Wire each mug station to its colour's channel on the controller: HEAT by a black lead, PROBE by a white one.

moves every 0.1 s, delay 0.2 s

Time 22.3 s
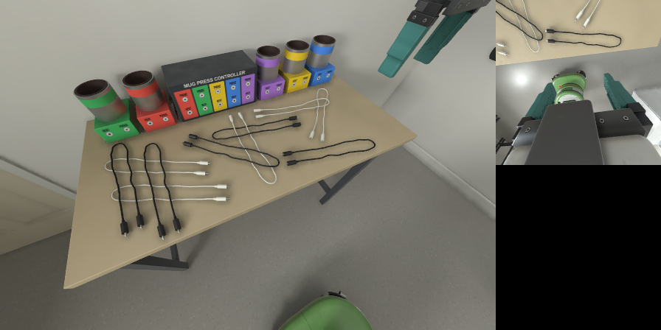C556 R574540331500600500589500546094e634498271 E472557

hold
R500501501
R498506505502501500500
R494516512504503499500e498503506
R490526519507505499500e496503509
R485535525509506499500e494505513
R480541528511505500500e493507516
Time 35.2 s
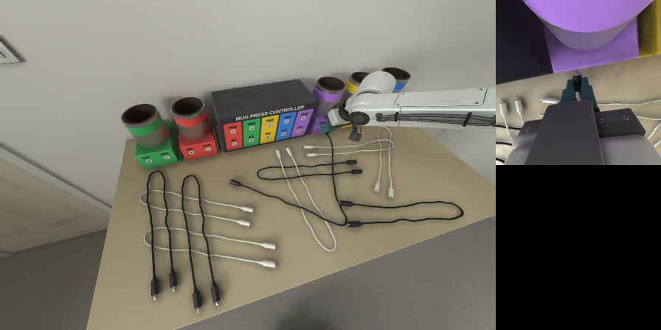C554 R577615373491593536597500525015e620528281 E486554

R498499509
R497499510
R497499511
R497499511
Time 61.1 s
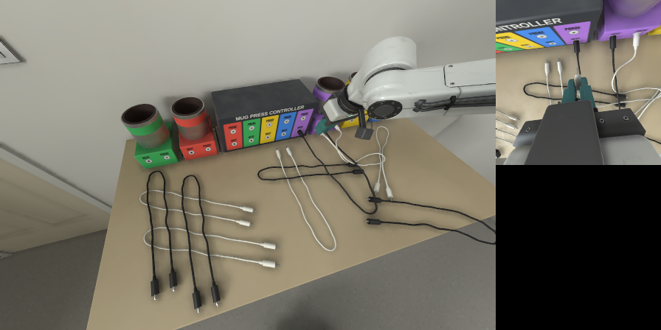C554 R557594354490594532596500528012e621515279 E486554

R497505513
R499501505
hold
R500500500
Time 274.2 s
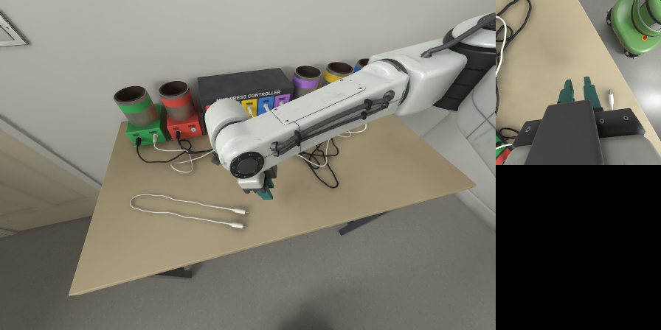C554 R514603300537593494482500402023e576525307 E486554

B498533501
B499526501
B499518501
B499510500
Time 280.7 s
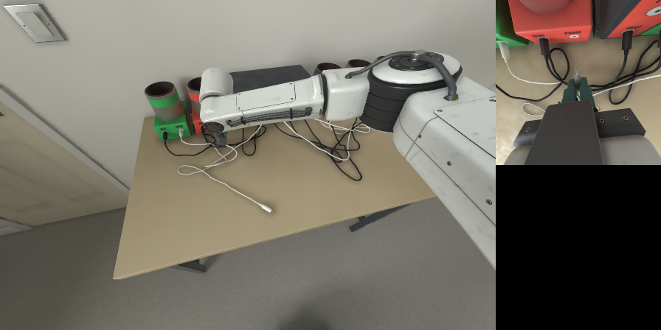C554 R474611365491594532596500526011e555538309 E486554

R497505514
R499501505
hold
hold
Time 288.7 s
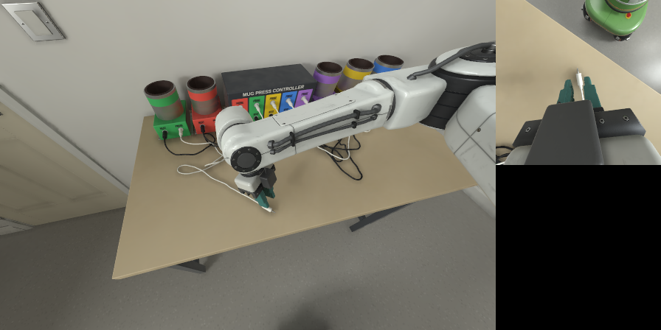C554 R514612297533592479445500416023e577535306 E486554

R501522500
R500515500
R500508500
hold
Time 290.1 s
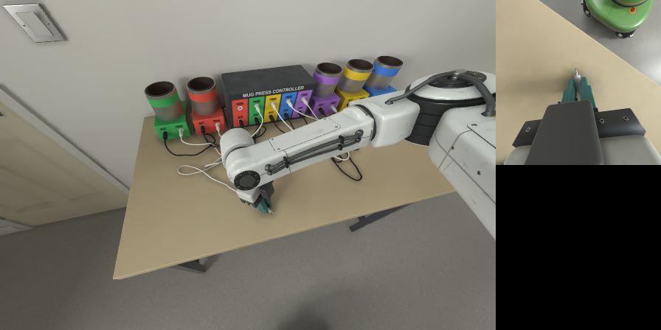C554 R514623297532593479445500416012e577541305 E486554

hold
R500488502
R499475504500502500500
R497464510500511500500
R496461515500520500500e507477500
R496466519500528500500e512481498
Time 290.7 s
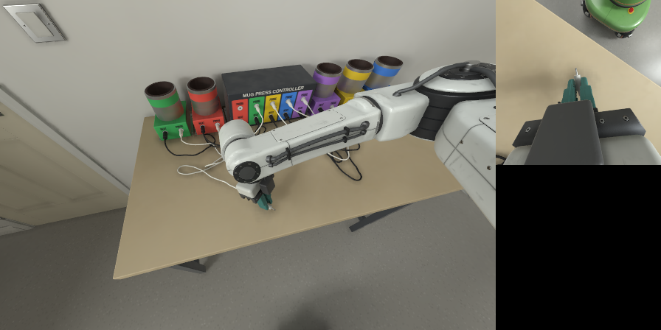C554 R513614299530593478440500420012e578537306 E486554

R496473520500533501500e511486497
R496481519500535501500e514492496
R496485518500535500500e514495496
R496487518500535500500e514494496
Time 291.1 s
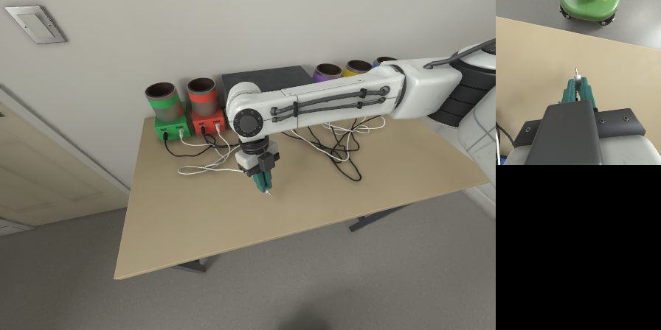C554 R512603307517593467411500454012e583531304 E486554

R496490518501536500500
R495492518501536500500
R495493519501535500500e513498495
R495494519500535500500e512496496
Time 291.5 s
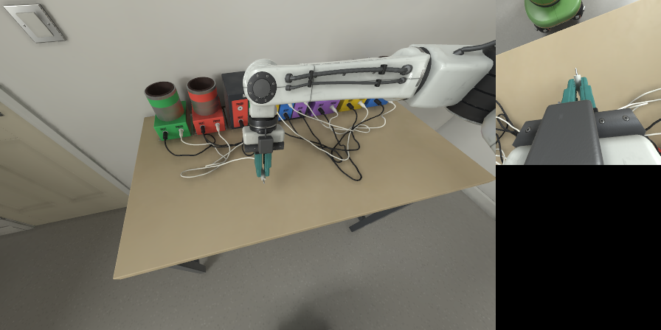C554 R510598314499593463400500504012e589529302 E486554

R496495520500535500500e512496495
R496496520501535500500e512496495
R496497520501535500500e512497495
R495497520501536500500e511497495
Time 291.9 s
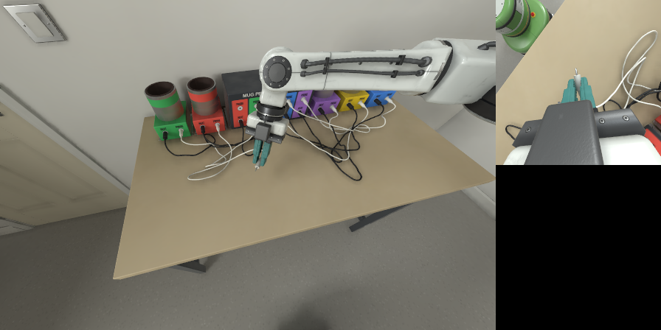C554 R508596323481593469414500552012e594527300 E486554

R495498520501536500500e510496495
R495499520500535500500e507494496
R496499520500535500500e505492497
R496499521500536500500
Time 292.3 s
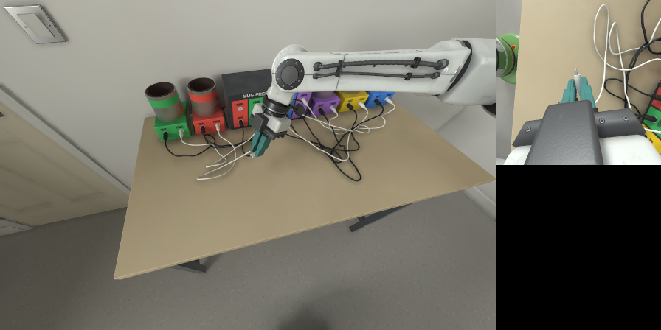C554 R506595331469593482451500587012e597525298 E486554

R496499520501536500500
R495500520500535500500
R495499520500535499500e495491502
R495499521500536499500e491490504
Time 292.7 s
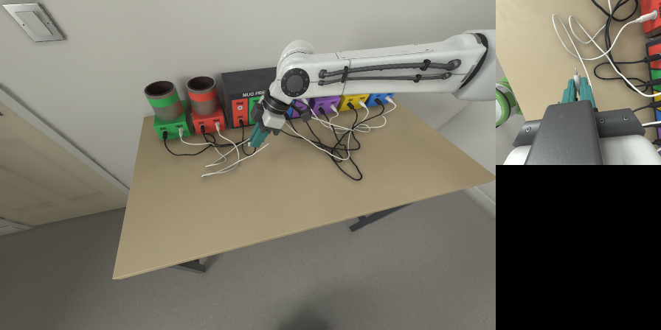C554 R504594340465594500500500600012e598523298 E486554

R495499520500536500500
R495499520500536500500
R495499520500536500500
R495498522500536500500e482498508
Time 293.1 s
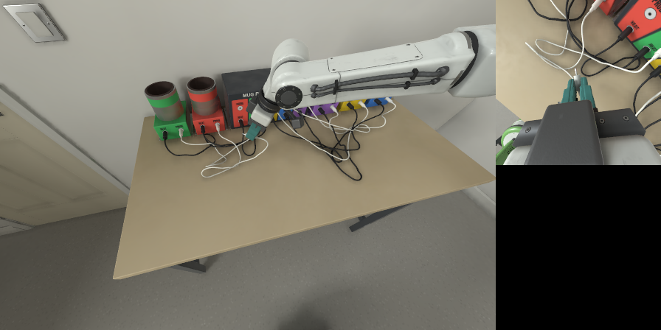C554 R502595348470594517549500587012e595521299 E486554

R495498523500536500500
R494498527500535499500
R493500531500534500500
R491504538500528500500e462505512
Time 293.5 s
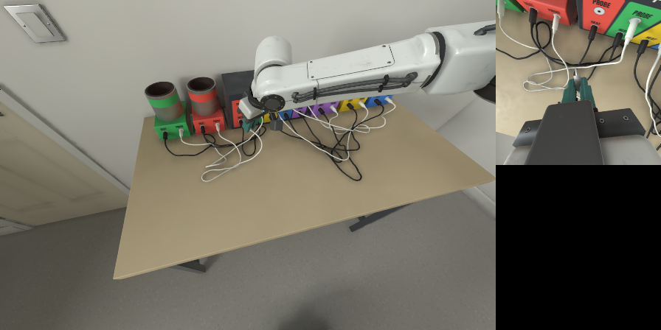C554 R500594358482594529586500552012e586521303 E486554

R490508542500521500500
R491509537501511500500
R494509527501504500500
R497505514
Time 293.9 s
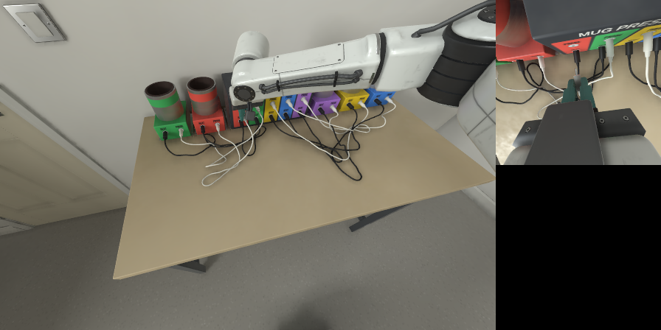C554 R497597374492594532597500523012e571525308 E486554

hold
R500499500
hold
hold
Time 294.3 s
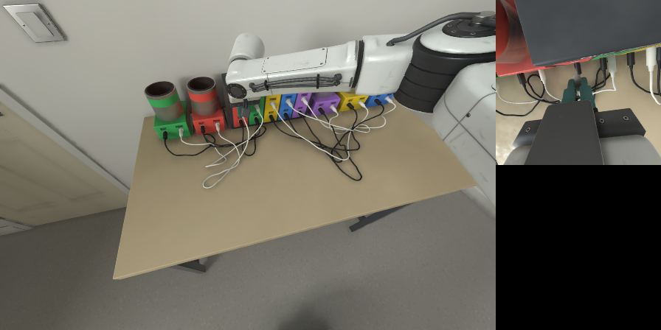C554 R496599378492594533597500522012e568527308 E486554

R499499503501500500500
R498499506
R498500507501500500500
R499500506
R499499505
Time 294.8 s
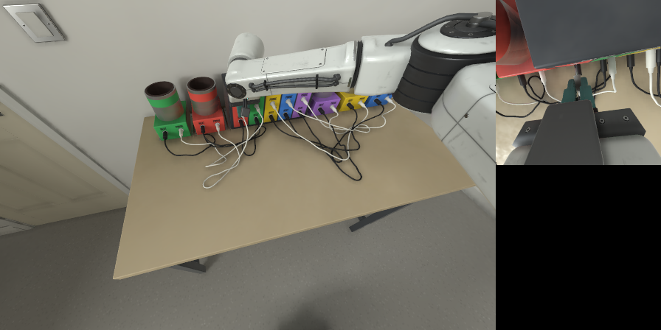C554 R495598380492594534598500522012e567527308 E486554

R498499505
R498499506
R498499508
R498499510
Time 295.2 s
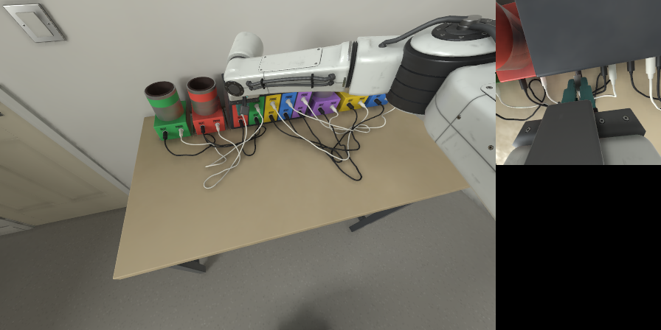C554 R495599382493594534598500522012e565528309 E486554

R497499511e492498501
R497499513
R497499513
R498498512
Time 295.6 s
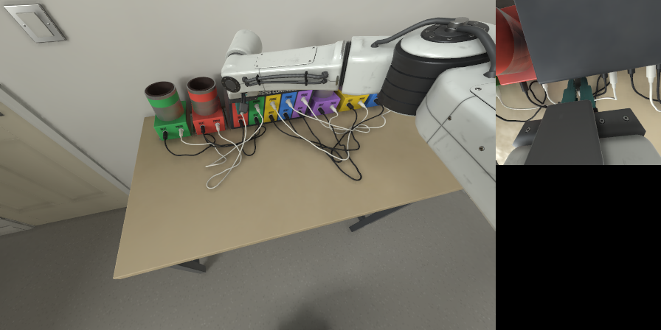C554 R494599384493594533598500522012e561528309 E486554

hold
hold
R498498509
R499498506
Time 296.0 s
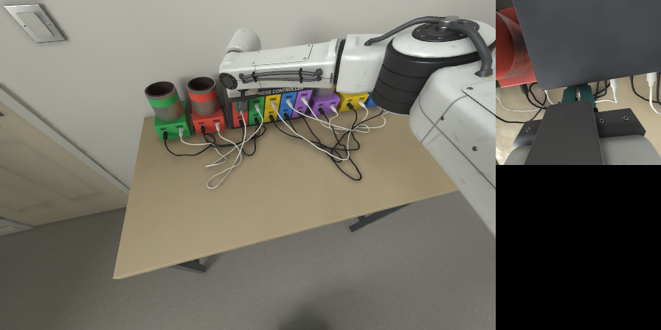C554 R494599385493595531597499522012e560528309 E486554

R499498503
hold
hold
R500498501
R500498500502500501511
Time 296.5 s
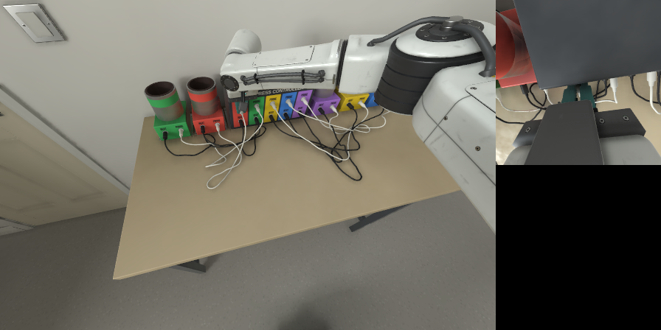C554 R494599385493594533597500522012e562528309 E486554

hold
R500498499
hold
hold
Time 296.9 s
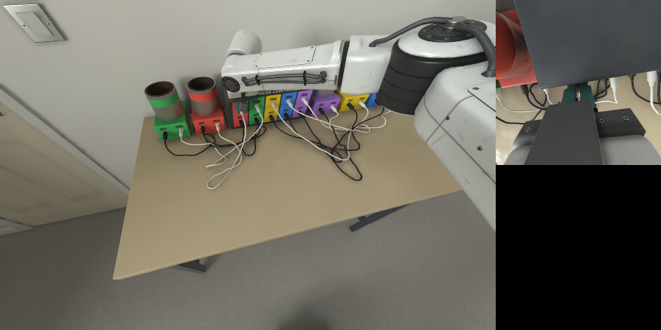C554 R494599385492594534597500522017e563528309 E486554

hold
R501498499
R504490495
R510480490
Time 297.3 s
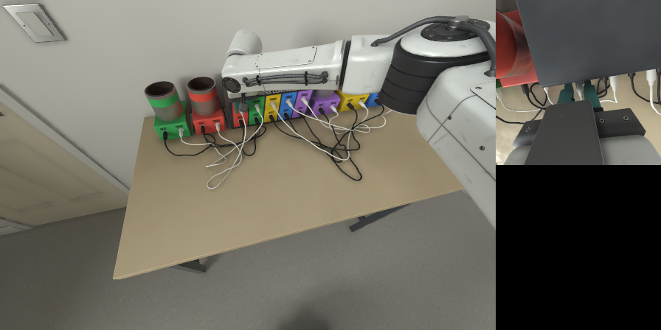C554 R494598384492594534597500522023e563528309 E486554

R527475488e533480494
R543477490500500500517e544479490
R557486494501500500500e552487486
R563495498e552493483
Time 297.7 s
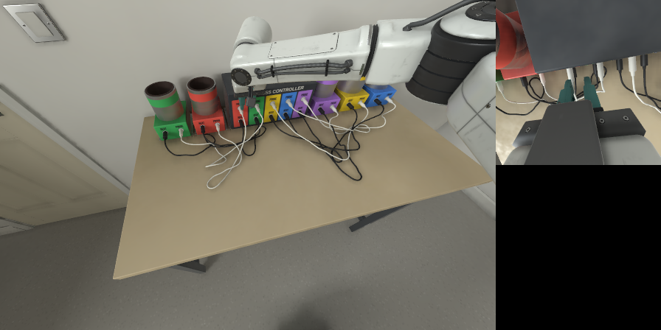C554 R505589380492593535598500522023e575521306 E486554

R567500501502500501500e551499481
R567501502502500501500e549501478
R566501502502500501500e545499476
R566501502502500500500e541499475
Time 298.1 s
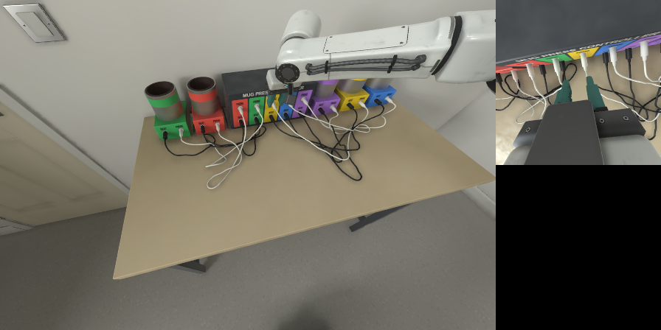C554 R531589380491592537597500522040e597520298 E486554

R566501501503500500500e539502474
R566501501503500501500e537504473
R566501501503500501500e532502474
R566500502e529503473
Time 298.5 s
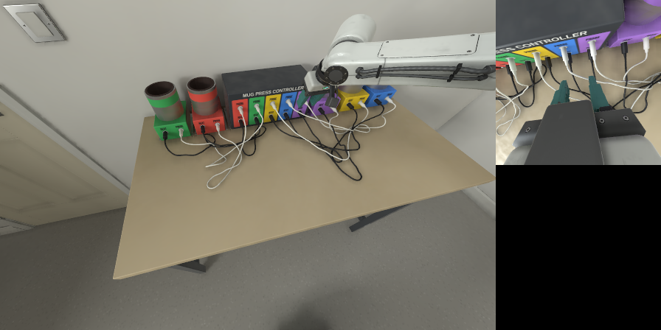C554 R559589380491591541597500522040e614521287 E486554

R566501502503500500500e526504474
R566500502503500501500e523503475
R567501501502500501500e520506477
R566501502502501501500e516508481
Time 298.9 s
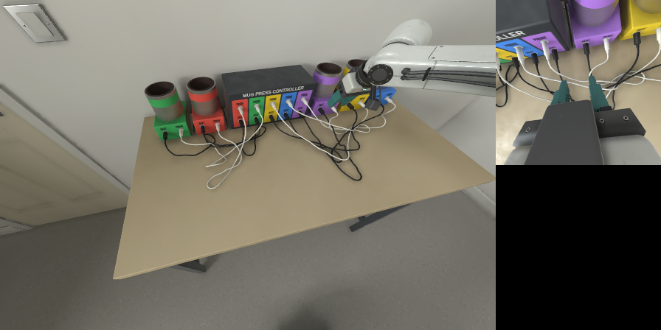C554 R587589381490589545597500523040e624521276 E486554

R562502502502501500500e512508485
R555504501e508507489
R541506501e504508495
R527508501e503509498
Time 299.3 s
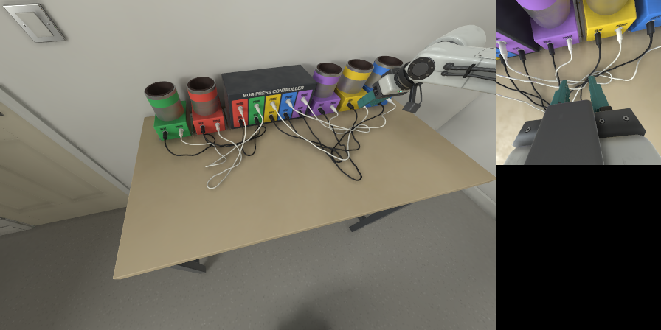C554 R613590381489588547598500522040e630525269 E486554

R513506500e502506500
Re500501501
hold
R500500500
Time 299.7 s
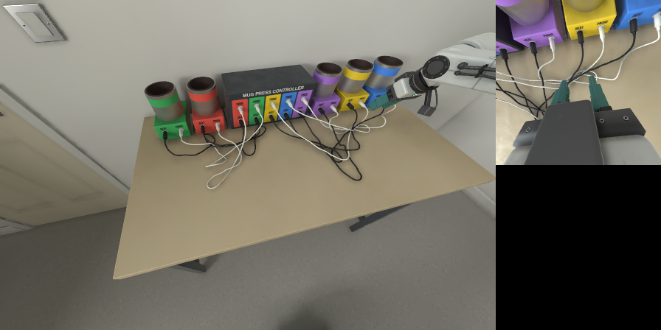C554 R620593381489588547598500522040e630527269 E486554

hold
hold
hold
hold
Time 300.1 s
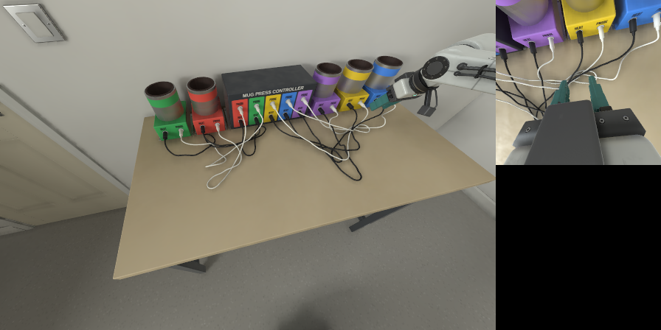C554 R620593381490588547598500522040e630527269 E486554

hold
hold
hold
hold
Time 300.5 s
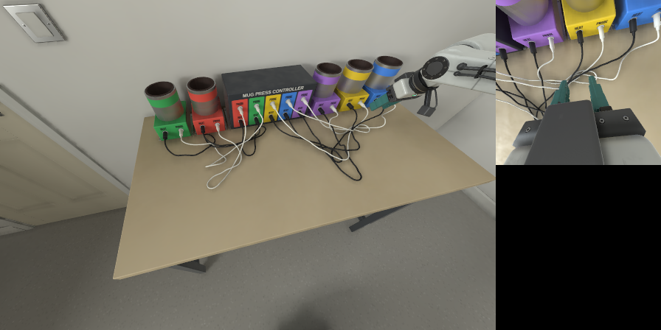C554 R620593381490588547598500522040e630527269 E486554

done
